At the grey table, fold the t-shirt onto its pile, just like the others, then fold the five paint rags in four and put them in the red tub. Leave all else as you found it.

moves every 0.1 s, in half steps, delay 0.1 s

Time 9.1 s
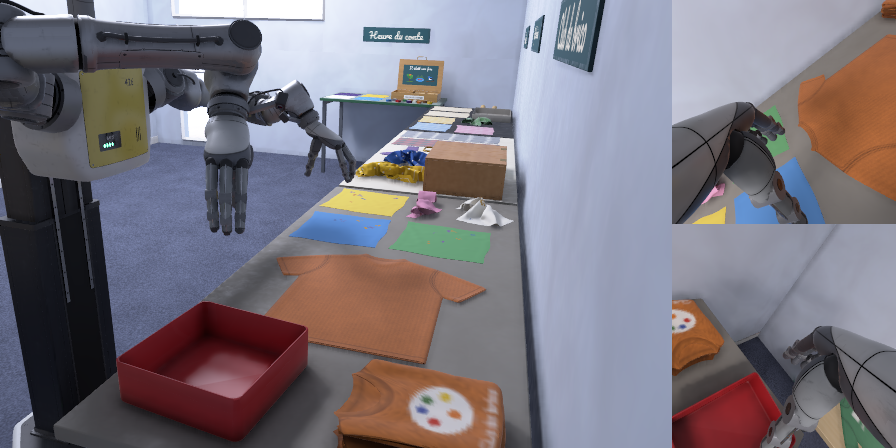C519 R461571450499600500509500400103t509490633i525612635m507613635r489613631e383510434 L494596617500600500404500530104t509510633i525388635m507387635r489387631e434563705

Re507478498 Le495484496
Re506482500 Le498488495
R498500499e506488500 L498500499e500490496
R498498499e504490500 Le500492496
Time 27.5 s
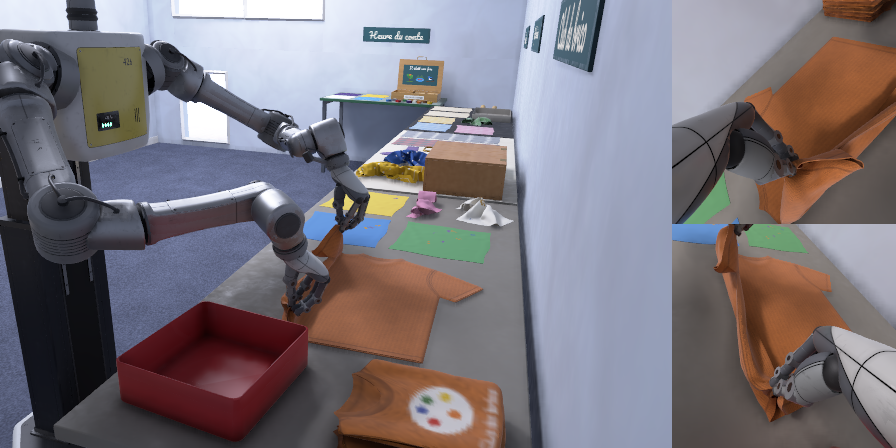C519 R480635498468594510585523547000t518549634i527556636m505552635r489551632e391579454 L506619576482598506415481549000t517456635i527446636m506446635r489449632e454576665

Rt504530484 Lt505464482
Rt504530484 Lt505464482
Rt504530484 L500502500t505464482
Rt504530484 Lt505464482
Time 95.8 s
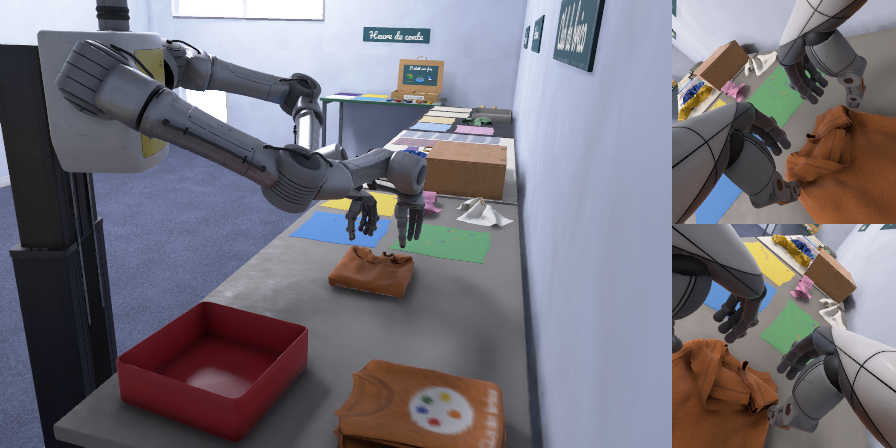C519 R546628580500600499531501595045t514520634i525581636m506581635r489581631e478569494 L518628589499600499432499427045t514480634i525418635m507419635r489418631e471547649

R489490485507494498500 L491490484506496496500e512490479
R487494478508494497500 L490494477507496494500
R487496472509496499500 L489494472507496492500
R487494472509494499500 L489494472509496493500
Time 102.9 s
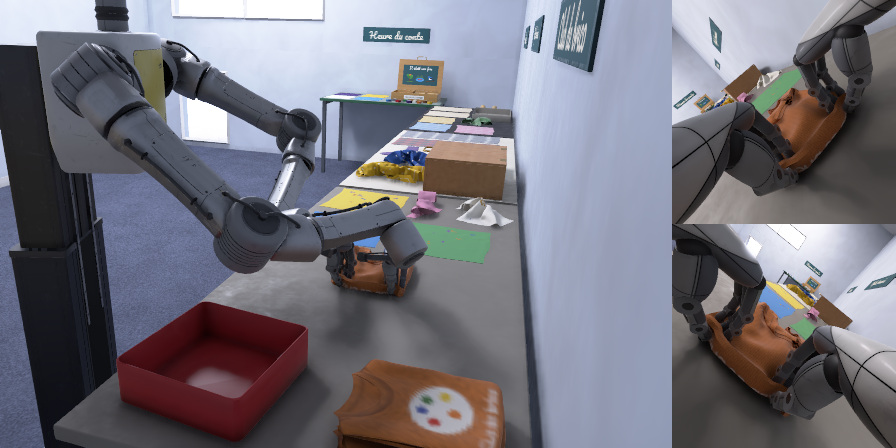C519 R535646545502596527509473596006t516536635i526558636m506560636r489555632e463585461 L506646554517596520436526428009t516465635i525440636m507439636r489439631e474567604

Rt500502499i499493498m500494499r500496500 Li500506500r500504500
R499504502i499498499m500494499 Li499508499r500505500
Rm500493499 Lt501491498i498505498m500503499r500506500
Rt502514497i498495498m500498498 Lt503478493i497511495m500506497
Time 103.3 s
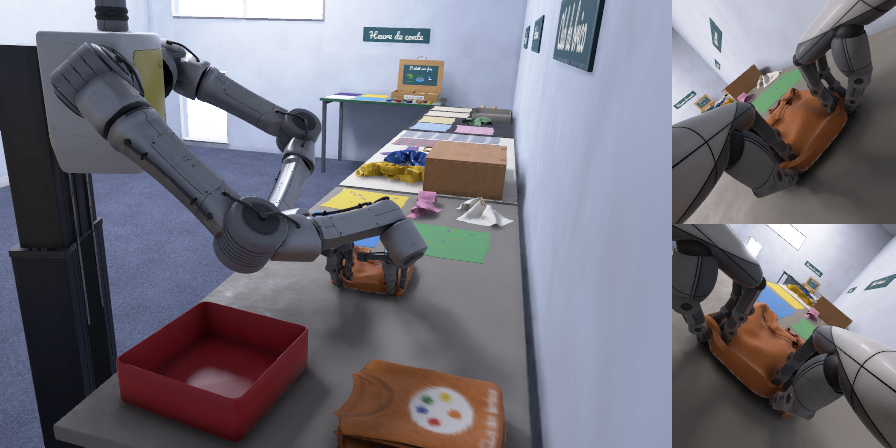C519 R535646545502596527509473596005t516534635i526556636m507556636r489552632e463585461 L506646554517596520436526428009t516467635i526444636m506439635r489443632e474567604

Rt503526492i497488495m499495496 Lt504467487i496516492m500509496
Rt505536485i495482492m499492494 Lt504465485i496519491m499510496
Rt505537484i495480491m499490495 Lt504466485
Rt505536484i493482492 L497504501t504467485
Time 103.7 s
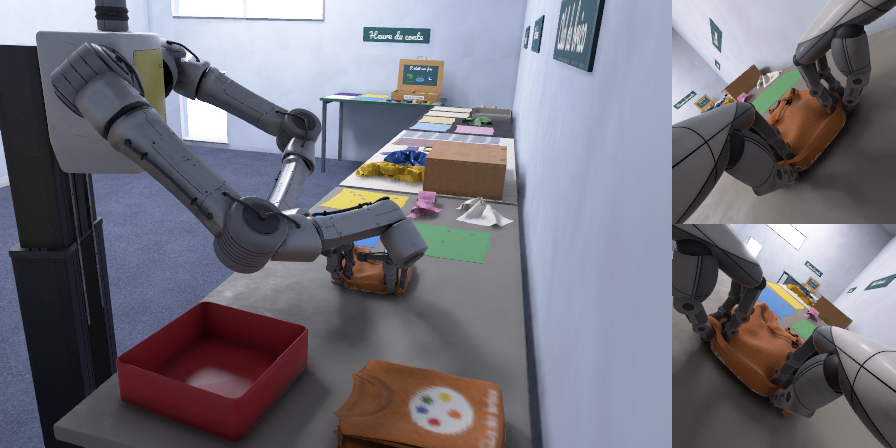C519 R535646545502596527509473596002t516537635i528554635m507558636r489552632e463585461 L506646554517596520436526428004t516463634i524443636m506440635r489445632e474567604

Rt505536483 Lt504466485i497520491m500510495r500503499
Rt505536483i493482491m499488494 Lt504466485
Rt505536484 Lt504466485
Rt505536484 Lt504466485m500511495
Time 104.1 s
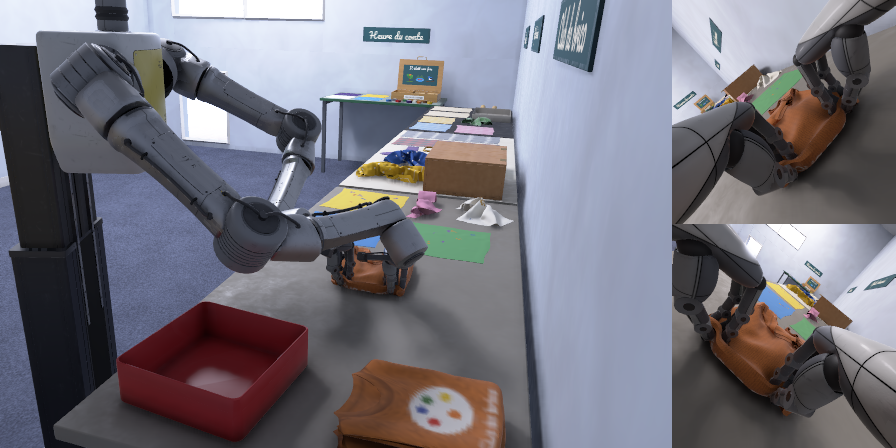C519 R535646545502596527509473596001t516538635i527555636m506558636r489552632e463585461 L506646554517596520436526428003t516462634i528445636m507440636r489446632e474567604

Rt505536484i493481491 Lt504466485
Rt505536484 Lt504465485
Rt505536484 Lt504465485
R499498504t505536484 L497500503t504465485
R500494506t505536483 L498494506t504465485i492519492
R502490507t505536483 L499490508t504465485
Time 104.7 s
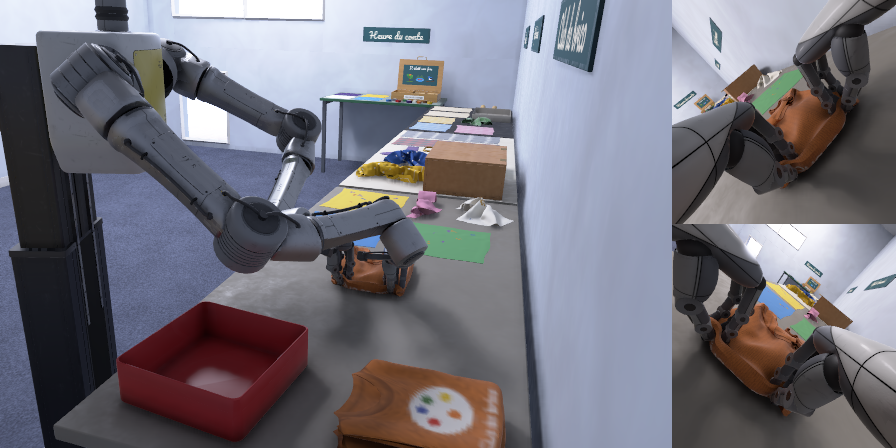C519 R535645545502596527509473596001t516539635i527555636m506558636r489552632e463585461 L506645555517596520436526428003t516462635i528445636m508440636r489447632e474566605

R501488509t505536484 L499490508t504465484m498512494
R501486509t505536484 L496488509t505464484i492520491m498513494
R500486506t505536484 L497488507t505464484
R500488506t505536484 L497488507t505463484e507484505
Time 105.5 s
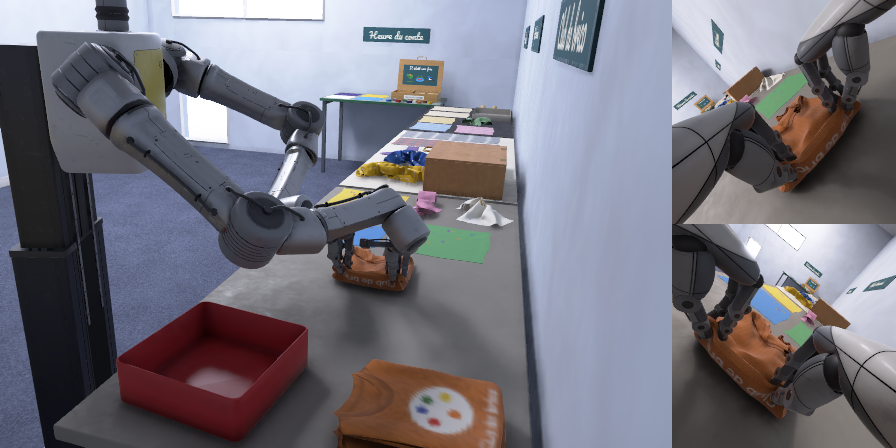C519 R536638549502596526509474596001t517539635i527555636m506558636r489552632e465582462 L507638559517597519436526427003t516462635i526444636m506441636r489448631e476561610

R504460523496502499500t505536483 L504462523497498501500t505464483
R505462521t505536483 L504464523t505464483e510470525
R505462521497500501500t505536483 L504462523499498502500t505464483e510466525
R507462522497502501500t505536483 L502462522t505464483e508470524
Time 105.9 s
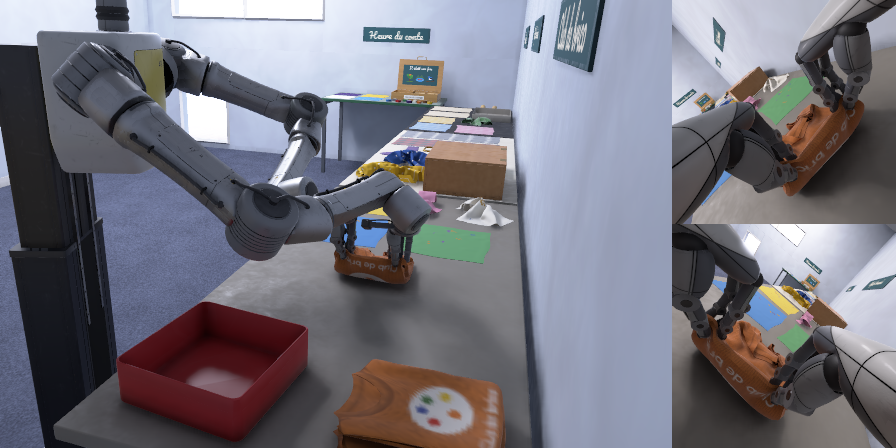C519 R538629553503597524510476596001t517539635i527555636m506558636r489552632e468578463 L508629563516597518437524426003t516462635i526444636m506441636r489448631e478555616

R506462524t505536483 L502464522499498502500t505464483e506470528
R504462523498502499500t505536483 L504464523497498501500t505464483e506468530
R505460521t505536483 L505462521497498503500t505464483e509458523
R505462521498502499500t505536483 L503462520t505464483e511442515
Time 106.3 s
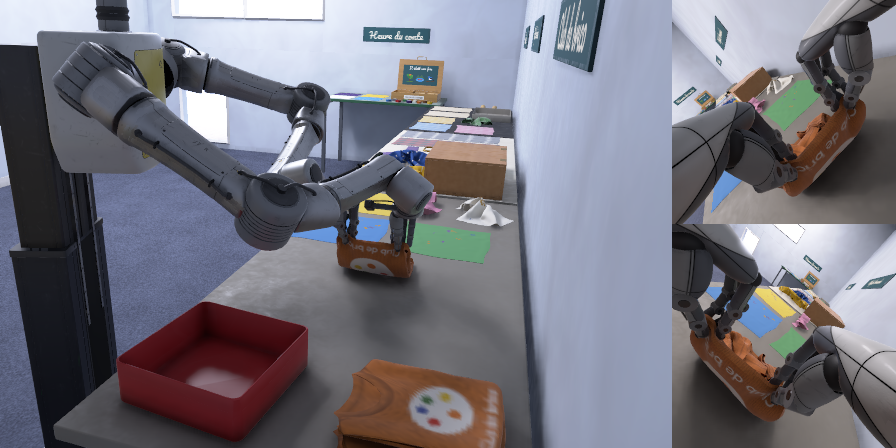C519 R539621558503597523512477597001t517539635i527555636m506558636r489552632e472575465 L509621568514598516437522425003t516462635i526444636m506441636r489448631e479549622

R505462521t505536483 L503460520499498502500t505464483e512430513
R503458516497500501500t505536483 L501456515t505464483e511430504
R501450509497500501500t505536483 L501452509499498502500t505464483e509424504
R500448504498500499500t505536483 L500450506499500502500t505464483e508420497
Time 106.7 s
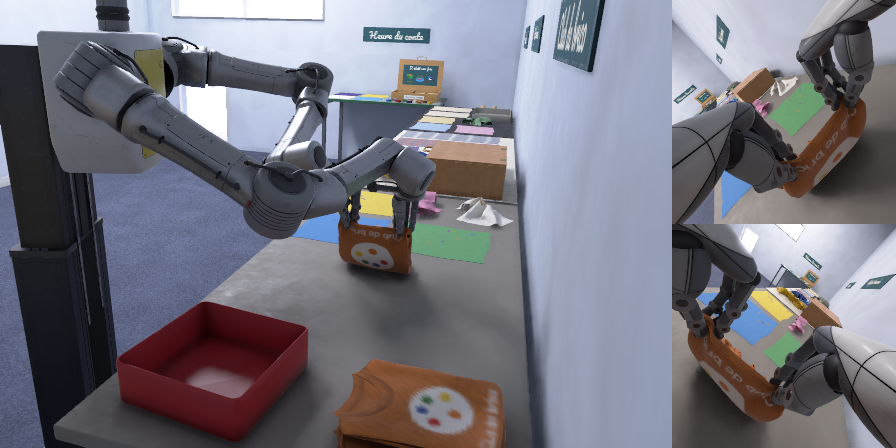C519 R540611561502598521512479597001t517539635i527555636m506558636r489552632e475570466 L510612571514598516438521424003t516462635i526444636m506441636r489448631e481534624

R499448502498500499500t505536483 L498450506499500502500t505464483e505422498
R499450504498500499500t505536483 L499450504t505464483e501424496
R500450506498500499500t505536483 L498448506499500504500t505464483e497436501
R500452506497500501500t505536483 L498448506t505464483e496450511
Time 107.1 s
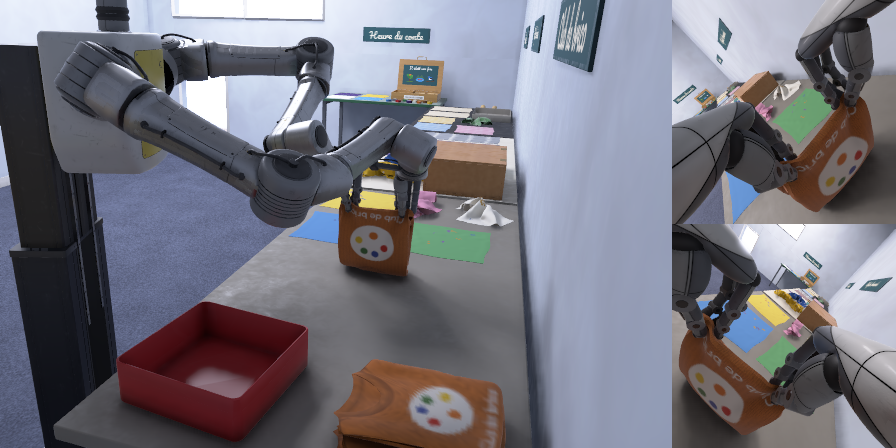C519 R541602562503598520512480597001t517539635i527555636m506558636r489552632e477566466 L510602572513598515438520424003t516462635i526444636m506441636r489448631e482522623

R500448506t505536483 L498450506t505464483e494446511
R500448504498500499500t505536483 L500450506497500501500t505464483e491434501
R501450503498500499500t505536483 L498450506t505464483e490438505
R498448499t505536483 L496448499t505464483e490450503
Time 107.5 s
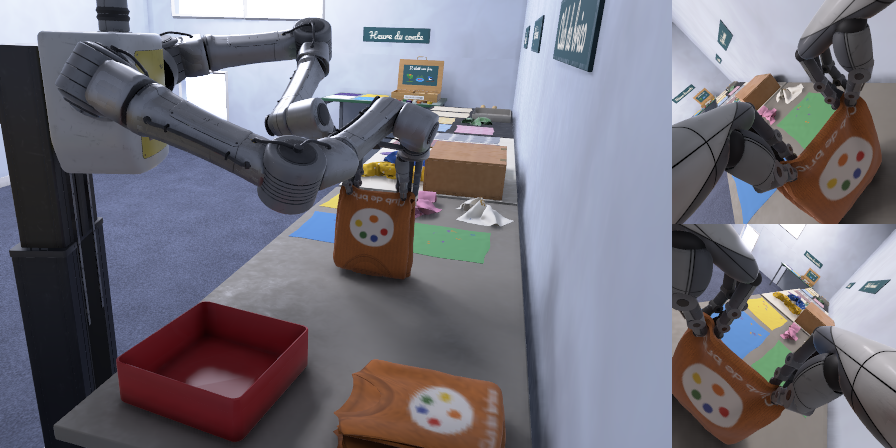C519 R541589563502598518512481597001t517539635i527555636m506558636r489552632e480558466 L510590573512598513437518424003t516462635i526444636m506441636r489448631e480506625

R496450494t505536483 L496450494t505464483e489448494
R497450492t505536483 L495450492t505464483e487438489
R495448490t505536483 L495450492502502501500t505464483e486442491
R495448490t505536483 L493450491t505464483e488456493
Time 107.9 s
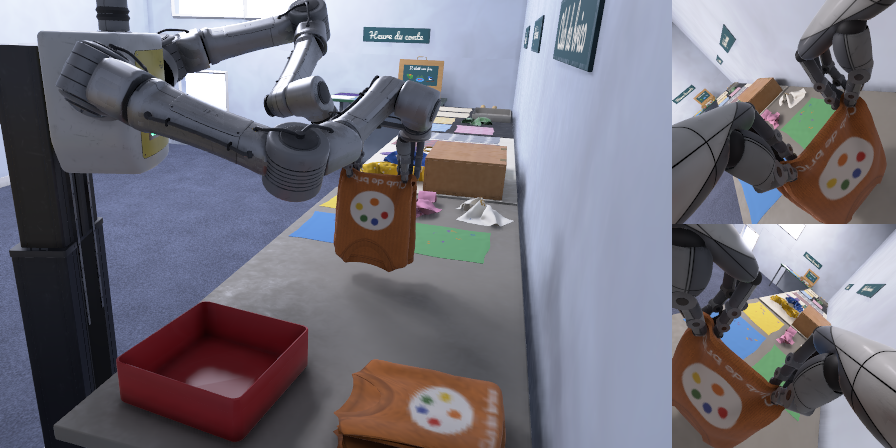C519 R541580562502598518512482598001t517539635i527555636m506558636r489552632e481554465 L510580571512598513437518424003t516462635i526444636m506441636r489448631e478498624

R495450492t505536483 L495450492500502500500t505464483e487462499
R496450494t505536483 L494450493t505464483e482452495
R497450492t505536483 L494450493500502500500t505464483e478440490
R495450490t505536483 L495450492t505464483e478444491
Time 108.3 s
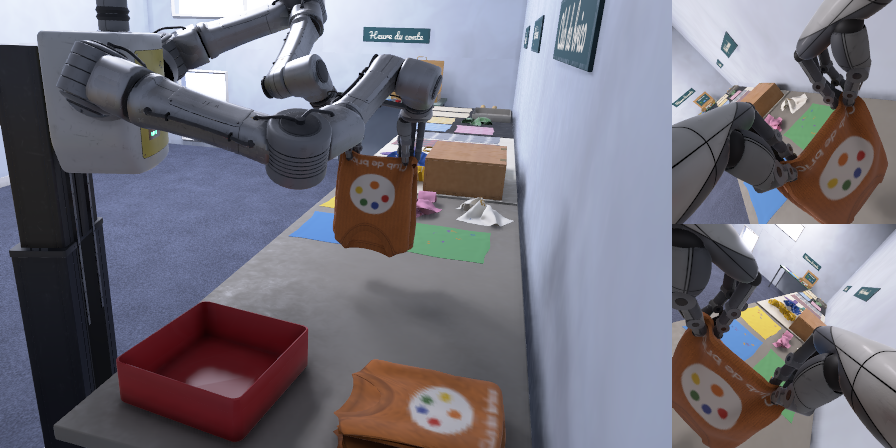C519 R540568560502598518512482598001t517539635i527555636m506558636r489552632e482547463 L509568569512598513436518426003t516462635i526444636m506441636r489448631e474484622

R495450492t505536483 L495450492500502500500t505464483
R496468494t505536483 L493468495t505464483
R498488499t505536483 Lt505464483
Rt505536483 Lt505464484
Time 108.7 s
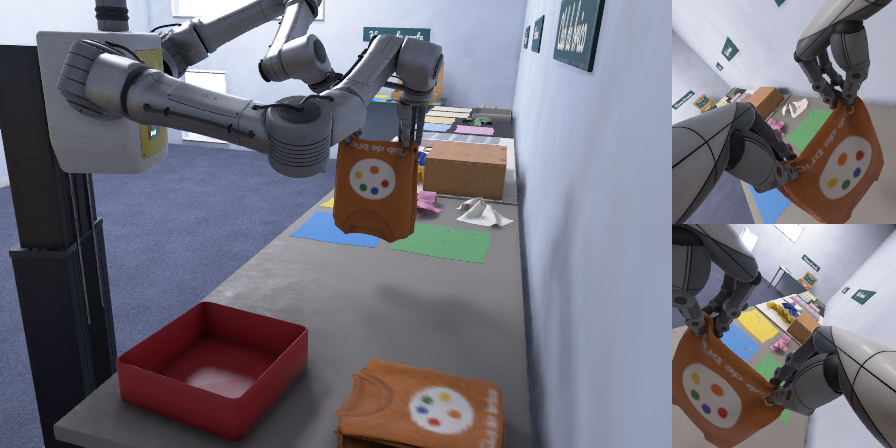C519 R539560558503598518512481597001t517539635i527555636m506558636r489552632e483543462 L508561568512598513435518426003t516462635i526444636m506441636r489448631e471479621

Rt505536483 L499502502t505464484
Rt505536483 Lt505464483
Rt505536483 Lt505464483
Rt505536483 Lt505464483
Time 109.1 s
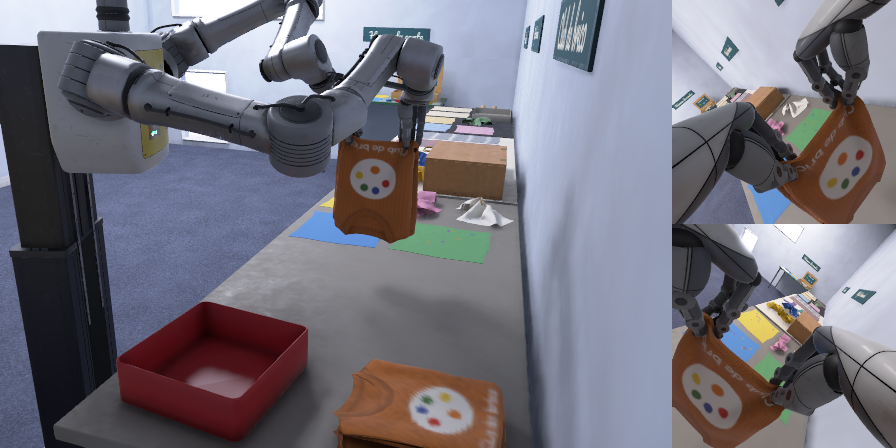C519 R540561558502598518512482598001t517539635i527555636m506558636r489552632e483543462 L509561568512598513435518426003t516462635i526444636m506441636r489448631e471479621

Rt505536483 Lt505464483
Rt505536483 Lt505464483
Rt505536483 Lt505464484
Rt505536483 Lt505464484
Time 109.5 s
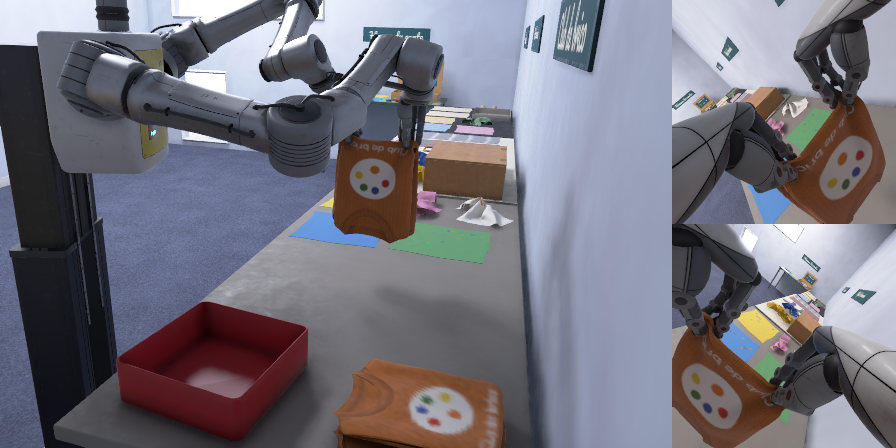C519 R540560558502598518512482597001t517539635i527555636m506558636r489552632e483543462 L509561568512598513435518426003t516462635i526444636m506441636r489448631e471479621

Rt505536483 Lt505464483
Rt505536483 Lt505464483
Rt505536483 Lt505464483
Rt505536483 Lt505464484
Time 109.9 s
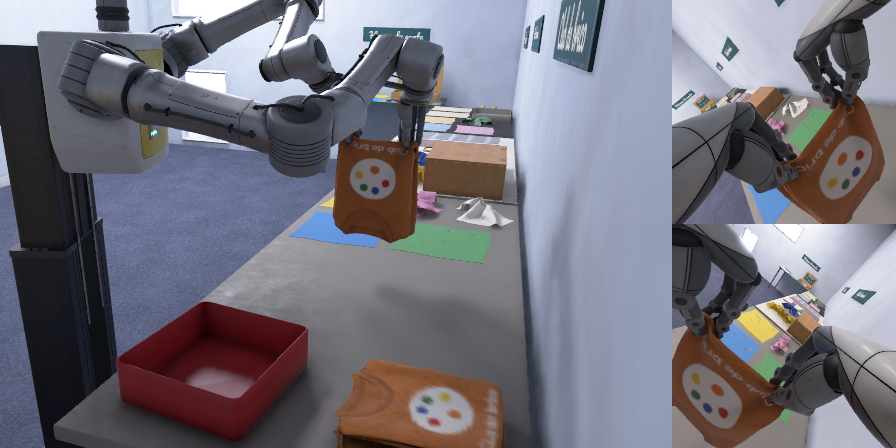C519 R540560558502598518512482597001t517539635i527555636m506558636r489552632e483543462 L509561568512598513435518426003t516462635i526444636m506441636r489448631e471479621

Rt505536483 Lt505464484
Rt505536483 Lt505464483
Rt505536483 Lt505464483
Rt505536483 Lt505464484
Rt505536483 Lt505464484
Rt505536483 Lt505464484
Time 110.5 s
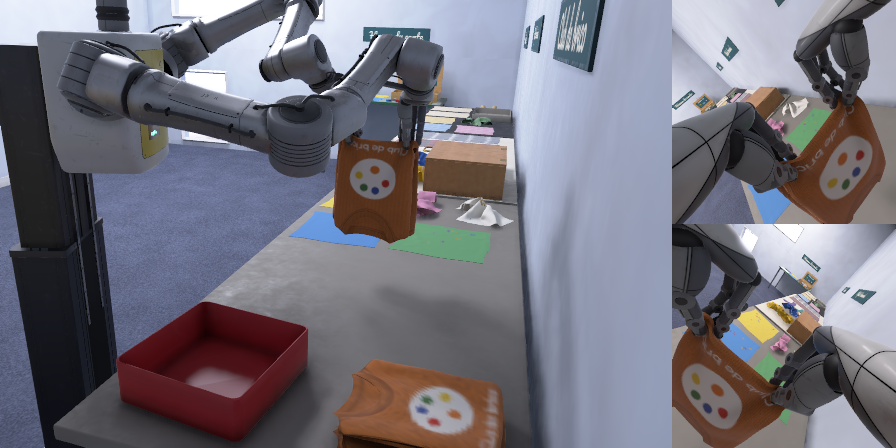C519 R540561558502598518512482597001t517539635i527555636m506558636r489552632e483543462 L509561568512598513435518426003t516462635i526444636m506441636r489448631e471479621

Rt505536483 Lt505464483
Rt505536483 Lt505464483
Rt505536483 Lt505464484
Rt505536483 Lt505464484
Rt505536483 Lt505464484 B500500498
Rt505536483 Lt505464483 B502500490
Rt505536483 Lt505464483 B505500477
Rt505536483 Lt505464484 B508499464
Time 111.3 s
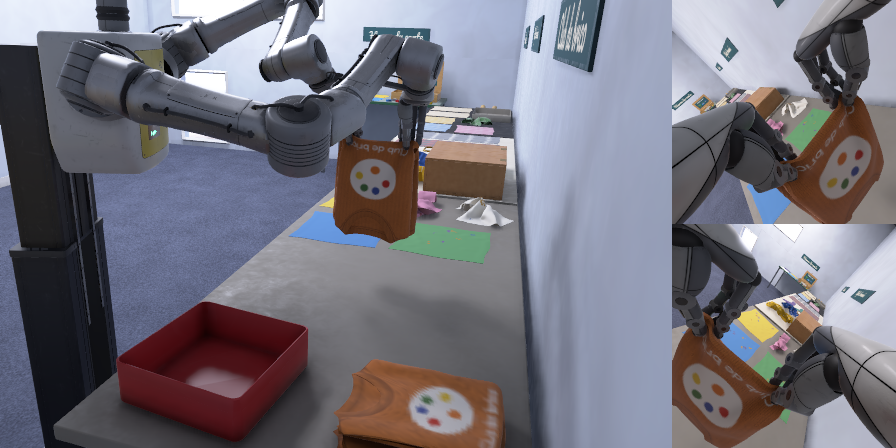C519 R540560557503598518513482597001t517539635i527555636m506558636r489552632e482543461 L509561567512598513434518427003t516462635i526444636m506441636r489448631e472479620

Rt505536484 Lt505464484 B510499453
Rt505536484 Lt505464484 B511499443
Rt505536483 Lt505464484 B513499434
Rt505536483m500487494 Lt505464484 B515498428
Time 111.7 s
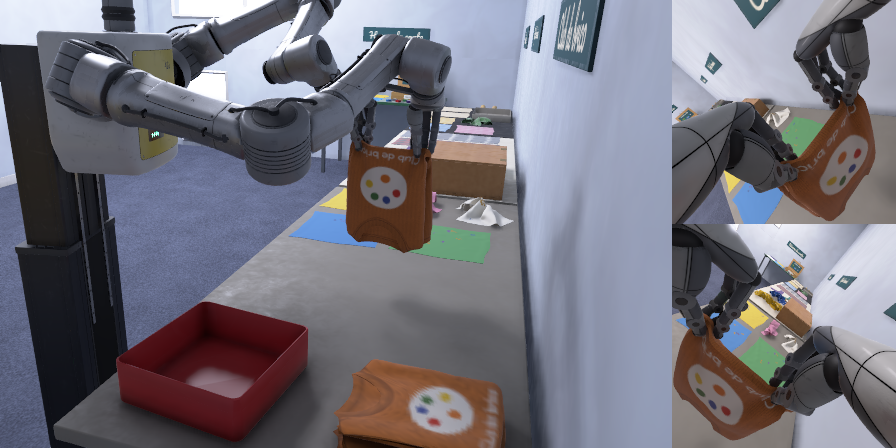C519 R544561529505598518529482594001t517539635i527555636m506558636r489552632e469543440 L515561544514598511423518438003t516462635i526444636m506441636r489448631e489479599

Rt505536483 Lt505464484 B515498424
Rt505536484i493480491 Lt505464484 B515498423
Rt505536484 Lt505464484 B516498423
Rt505536483 Lt505464484 B515498426
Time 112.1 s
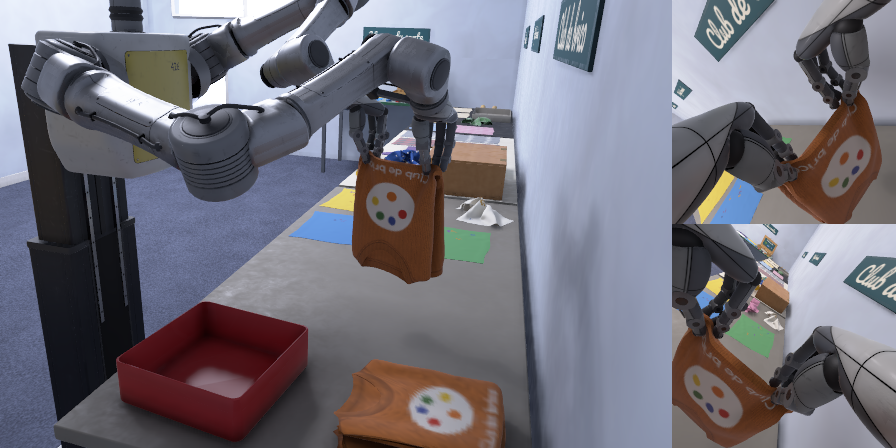C519 R542561489509598516549482585001t517540635i526555636m507558637r489552632e449543419 L517561510516598508412518457003t516461635i526444636m506441636r489448631e504479569

Rt505536483i494479490m499486493 Lt505464484 B514499432
Rt505536483 Lt505464484 B512499439
Rt505536483 Lt505464484 B510499448
Rt505536483 Lt505464484 B508499459
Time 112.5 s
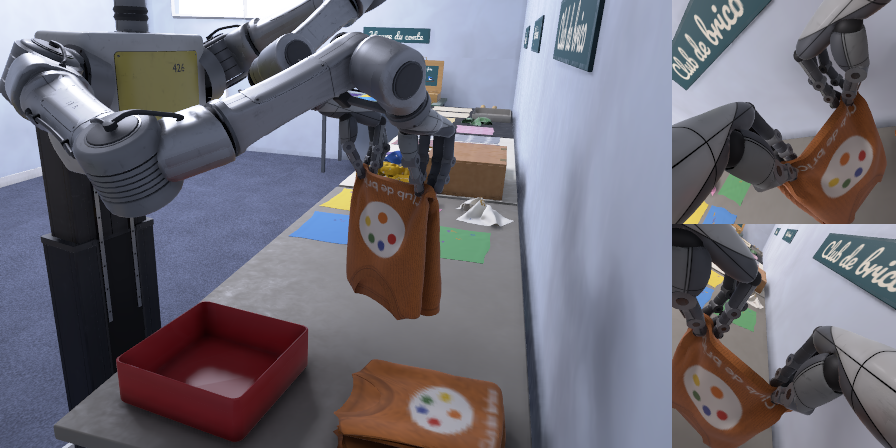C519 R533561458512598514563481575001t517540635i525555636m509558637r489552632e433543408 L513561483517598505405518473003t517461635i526444636m506441636r489448631e510479548

Rt505536483 Lt505464483 B506500472
Rt505536483 Lt505464483 B503500485
Rt505536483 Lt505464483
Rt505536483 Lt505464483
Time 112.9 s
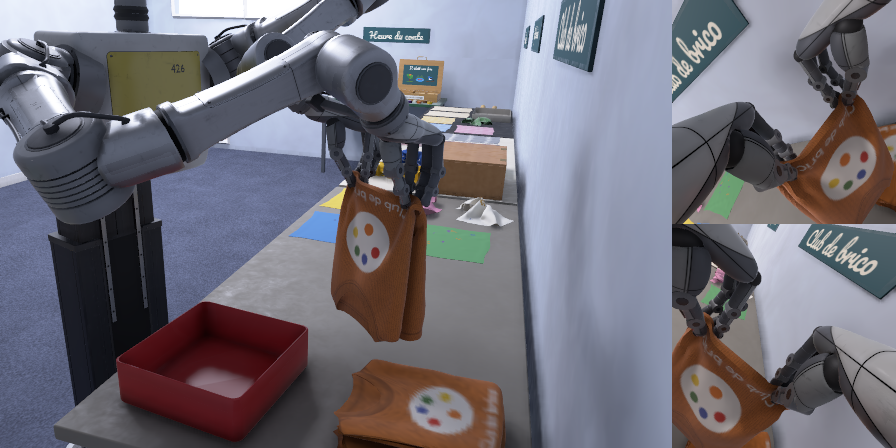C519 R527561443513598513570481569001t517540635i525555636m509558637r489552632e423543403 L509561470518598503403518482002t517461635i526444636m506441636r489448631e512479535

Rt505536483 Lt505464483
Rt505536483 Lt505464484
Rt505536483 Lt505464484
Rt505536483 Lt505464483
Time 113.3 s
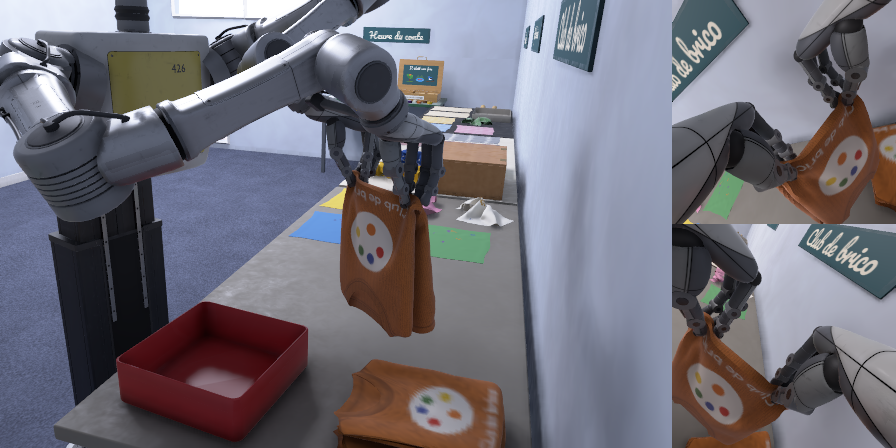C519 R527560444513598513570482569001t517540635i525555636m509558637r489552632e423543403 L509561470518598503403518482002t517461635i526444636m506441636r489448631e512479535

Rt505536483 Lt505464483
Rt505536483 Lt505464483
Rt505536483 Lt505464483
Rt505536483 Lt505464483
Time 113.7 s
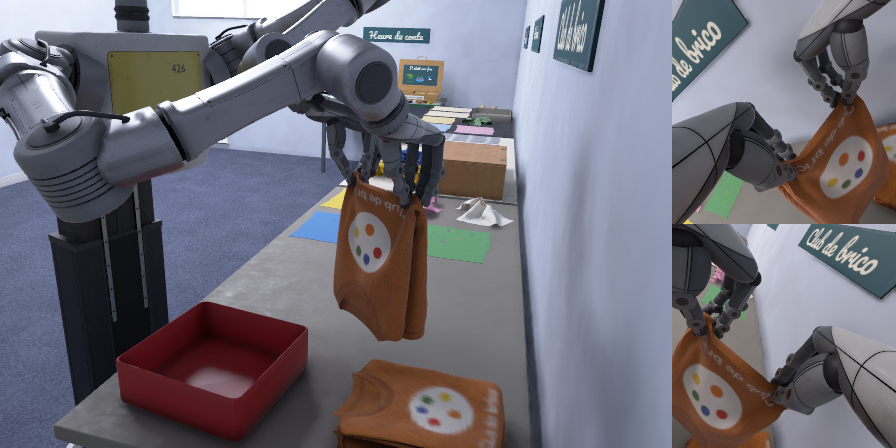C519 R527560444513598513570482569001t517540635i525555636m509558637r489552632e423543403 L509561470518598503403518482002t517461635i526444636m506441636r489448631e512479535

Rt505536483 Lt505464483
Rt505536483 Lt505464483
Rt505536483 Lt505464483
R497500501t505536483 Lt505464483
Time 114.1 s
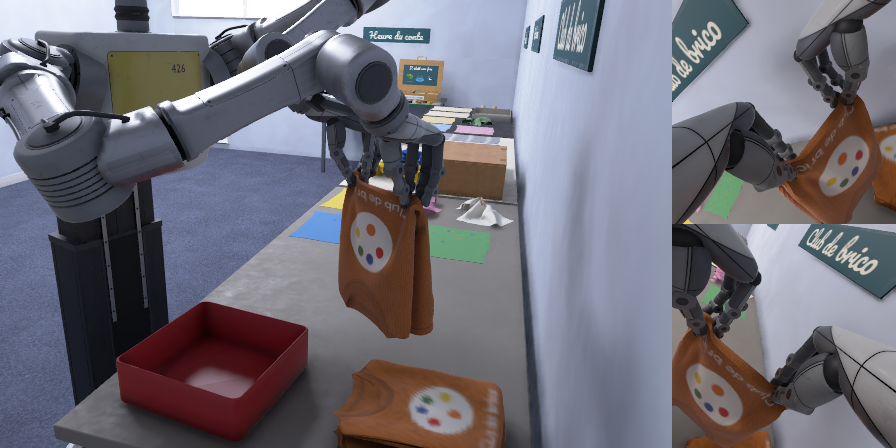C519 R527561444513598513570482569001t517540635i525555636m509558637r489552632e423543403 L509561470518598503403518482002t517461635i526444636m506441636r489448631e512479535

R484500492500508500500t505536483 L494502493500508500500t505464483
R470502478500518500500t505536483 L489502485500518500500t505464483
R461502468500522500500t505536483 L484500479500524500500t505464484
R460500465500524500500t505536483 L483500477500524500500t505464484
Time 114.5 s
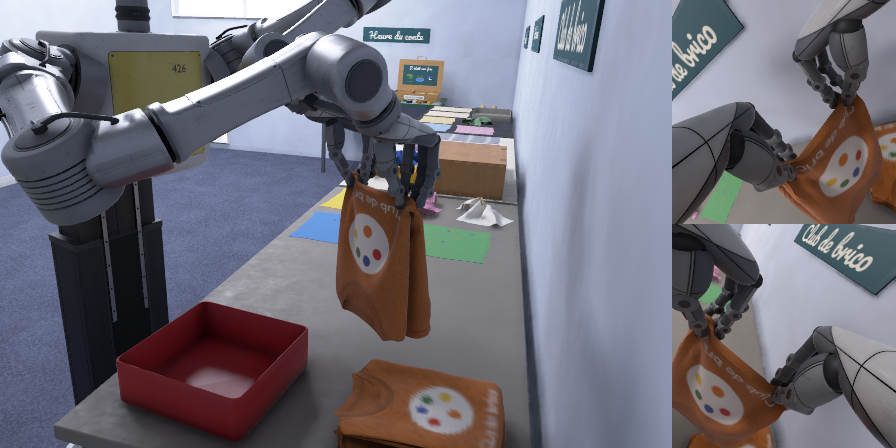C519 R523561440514598512576482563001t517540635i525555636m509558637r489552632e416544399 L508561468518598502402518490002t517461635i526444636m506441636r489448631e512479535

R463500469500524500500t505536483 L485500477500524500500t505464483
R465502469499522502500t505536483 L486502480500524500500t505464483
R465502469499522502500t505536483 L486502480499524502500t505464483
R462502471499522502500t505536483 L486502480497524501500t505464484
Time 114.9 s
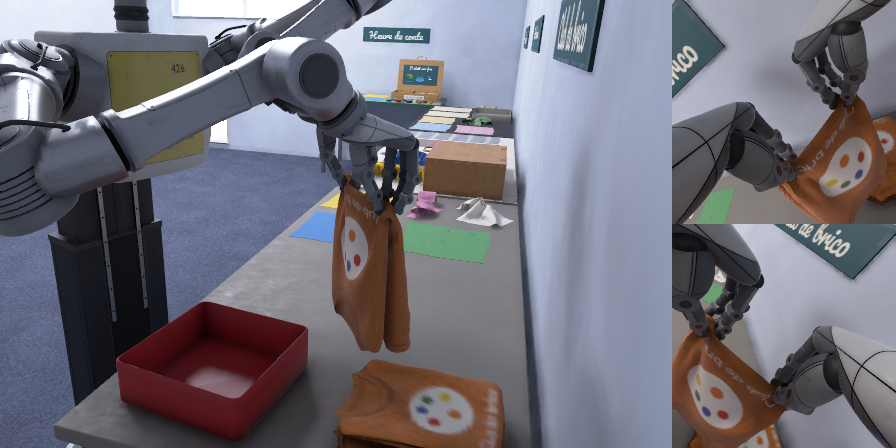C519 R516561433516598509584482551001t517540635i525555636m509558637r489552632e408545395 L505561463518598500402518505002t517461635i526444636m506441636r489448631e512480535

R462502471500524500500t505536483 L486500480498524499500t505464484
R462502471500524500500t505536483 L486500480500524500500t505464484
R466502476499522502500t505536483 L489502483500524500500t505464483
R470502484499522502500t505536483 L492502486499524502500t505464483e507502511
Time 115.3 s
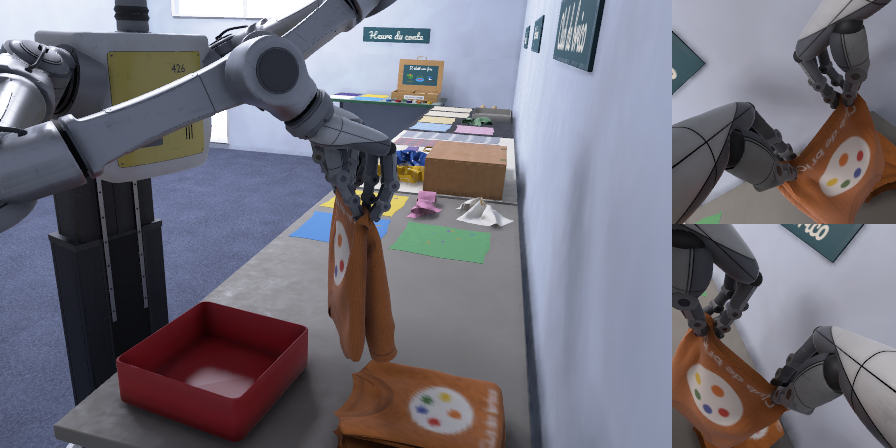C519 R508561426517598507592482535001t517540635i525555636m509558637r489552632e397546392 L502561458517598497404518521002t517461635i526444636m506441636r489448631e513481535

R471504491498522499500t505536483 L495504490499522502500t505464483e508500514
R471502493498520499500t505536483 L495502490498522499500t505464483
R471502491499520502500t505536483 L495502490498522499500t505464483
R472502489499522502500t505536483 L495502490499524502500t505464483
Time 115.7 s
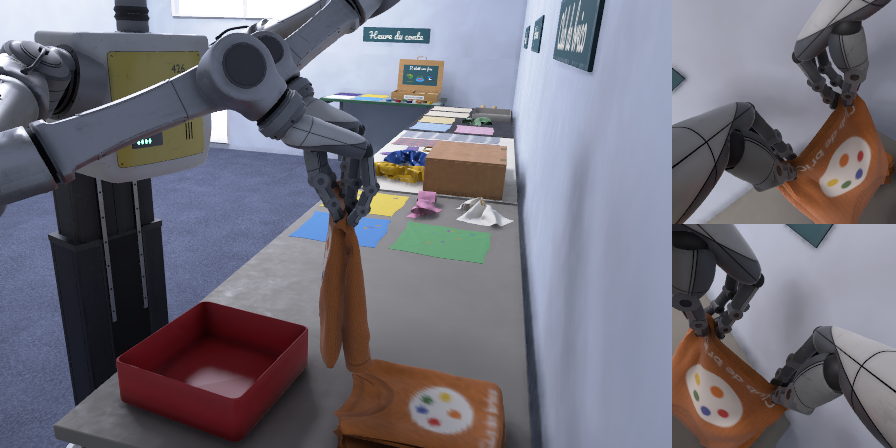C519 R502561423518598503596482520001t517540635i525555636m509558637r489552632e390547390 L501561454516598494409518537002t517461635i526444636m506441636r489448631e514481536

R469504491500522500500t505536483 L495504490499524502500t505465483
R471504491500522500500t505536483 L493504489498522499500t505465483
R471502491500522500500t505536483 L493502489498522499500t504465484
R469502491499522502500t505536483 L495502490500522500500t504465484
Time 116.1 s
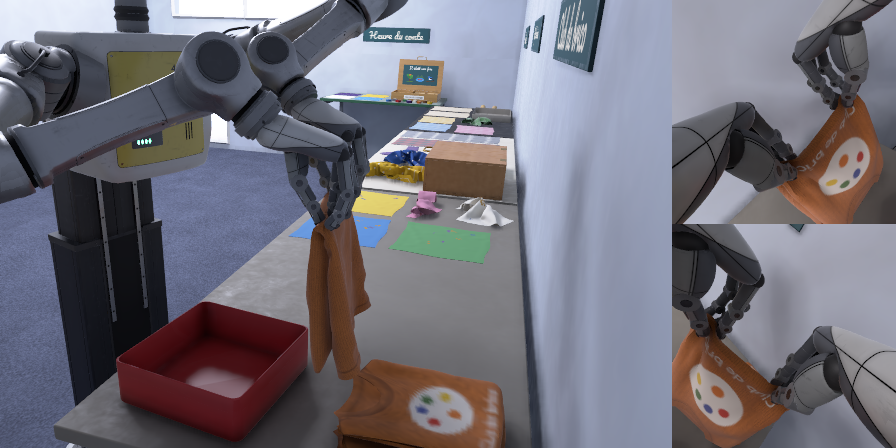C519 R495561419518598501598482502001t517540635i525555636m509558637r489552632e383549389 L500562451515598491417518553002t517461635i526444636m506441636r489448631e516484539

R469502491499520502500t505536483 L495502490499524502500t504465484
R471502491500520500500t505536483 L495504490499522502500t504465484e510504514
R482502495500514500500t505536483 L498502495498514499500t504465484
Rt505536483 L499500502498506499500t504465484
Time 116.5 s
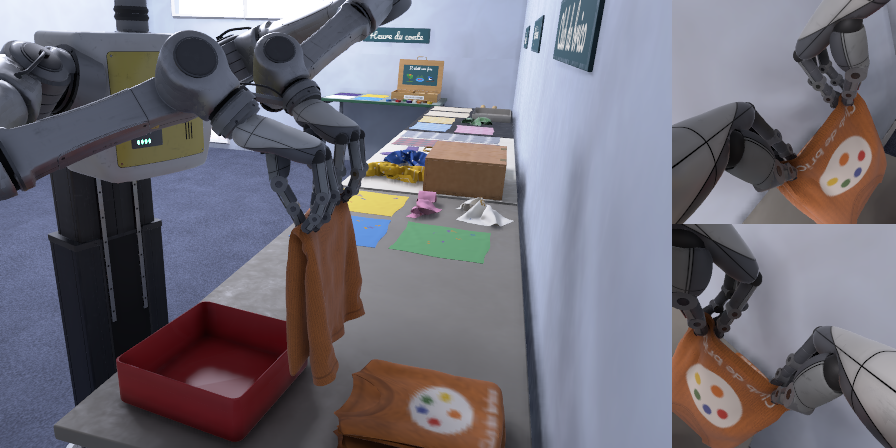C519 R490562417518598498598482488001t517540635i525555636m509558637r489552632e379549388 L499562448513599489425517564002t517461635i526444636m506441636r489448631e518485541

Rt505536483 Lt504465484
Rt505536483 L500502504t504465484
Rt505536483 Lt504465484
Rt505536483 Lt504465484
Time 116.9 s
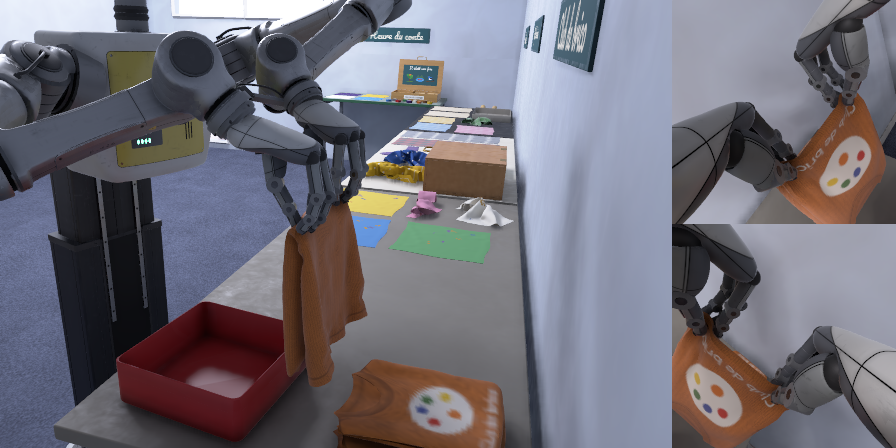C519 R489562417518598498597482486001t517540635i525555636m509558637r489552632e379549388 L499562448513598488427518566002t517461635i526444636m506441636r489448631e518485542

Rt505536483 Lt504465484
Rt505536483 Lt504465484
Rt505536483 Lt504465484
Rt505536483 Lt504465484
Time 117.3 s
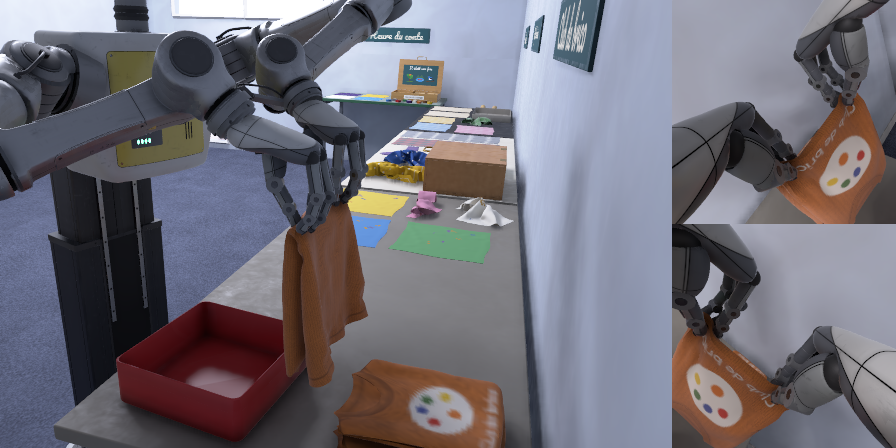C519 R489562417518598498597482486001t517540635i525555636m509558637r489552632e379549388 L499562448513598488427518566002t517461635i526444636m506441636r489448631e518485542

Rt505536483 Lt504465484
Rt505536483 Lt504465484
Rt505536483 Lt504465484
Rt505536483 Lt504465484
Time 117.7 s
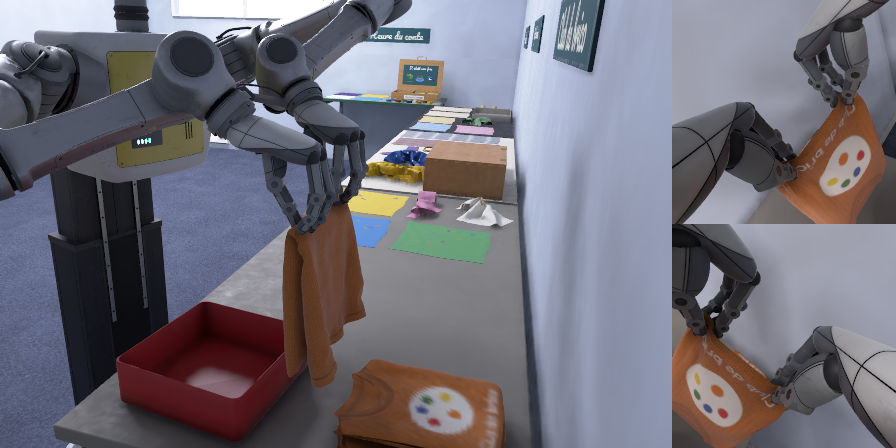C519 R489562417518598498597482486001t517540635i525555636m509558637r489552632e379549388 L499562448513598488427518566002t517461635i526444636m506441636r489448631e518485542

Rt505536483 Lt504465484
Rt505536483 Lt504465484
Rt505536483 Lt504465484
Rt505536483 Lt504465484
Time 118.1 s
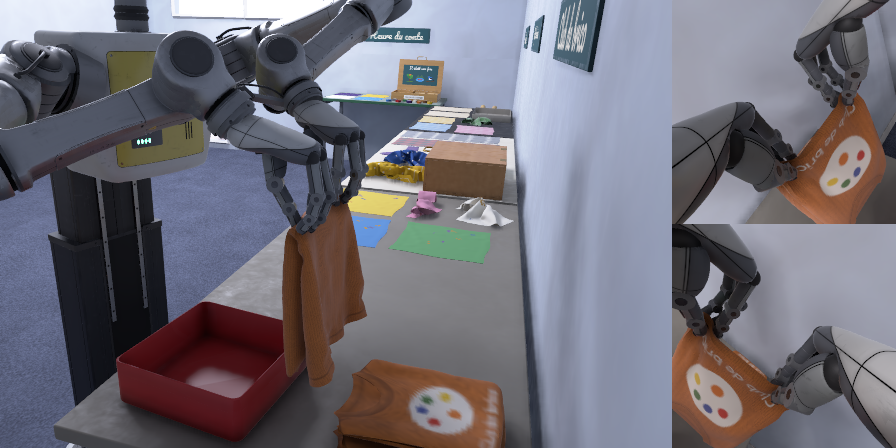C519 R489562417518598498597482486001t517540635i525555636m509558637r489552632e379549388 L499562448513598488427518566002t517461635i526444636m506441636r489448631e518485542

Rt505536483 Lt504465484
Rt505536483 Lt504465484
Rt505536483 Lt504465484
Rt505536483 Lt504465484
Rt505536483 Lt504465484
Rt505536483 Lt504465484
Rt505536483 Lt504465484
R499512504t505536483 L499510504t504465484
R499530504t505536483 L499530504t504465484
R499544502t505536483 L500544504t504465484
R499548502t505536483 L501548503t504465484
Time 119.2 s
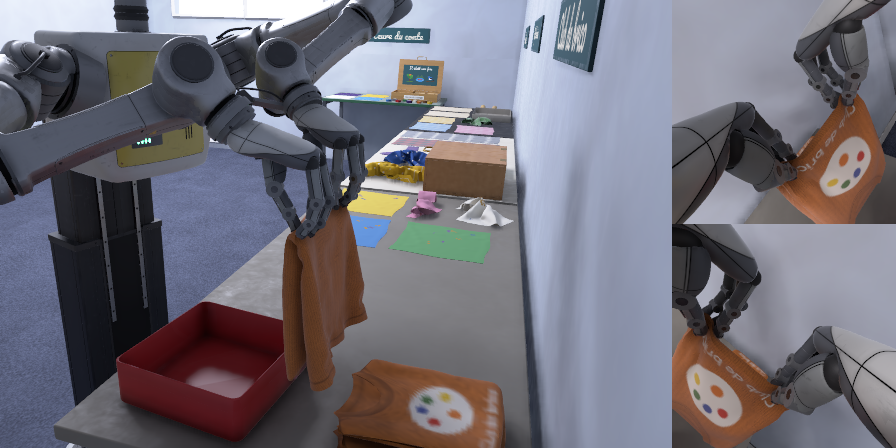C519 R489565417518598498597482486001t517540635i525555636m509558637r489552632e378551389 L499565448513598488427517566002t517461635i526444636m506441636r489448631e519487541

R499548502t505536483 L499548502t504465484e505528487
R499546504t505536483 L499548504t504465484
R501540503t505536483 L502540505t504465484
R508528501t505536483 L507530503t504465484
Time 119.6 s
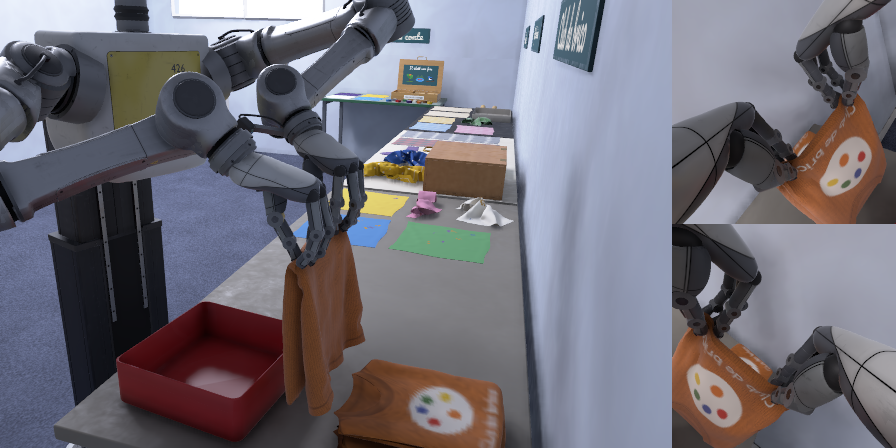C519 R489576417518598498597482486001t517540635i525555636m509558637r489552632e376559391 L499576447513598488427517566002t517461635i526444636m506441636r489448631e521496538

R513522499t505536483 L513522501t504465484
R514518497t505536483 L516518497t504465484
R514518497t505536483 L516518497t504465484
R512518496t505536483 L513518499t504465484
